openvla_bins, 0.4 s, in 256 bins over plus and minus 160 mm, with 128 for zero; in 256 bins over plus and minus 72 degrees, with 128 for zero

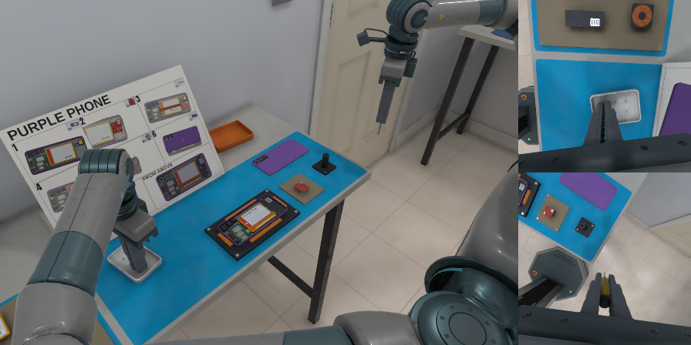R 317 -146 999, 0 75 66, 40 -60 69, 14. L -250 191 809, 0 75 66, -81 -38 44, 3. Base. Camera 1545, 0 -75 -66

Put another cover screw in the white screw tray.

128 128 128 128 128 128 0 128 128 127 128 128 128 24 128 128 128
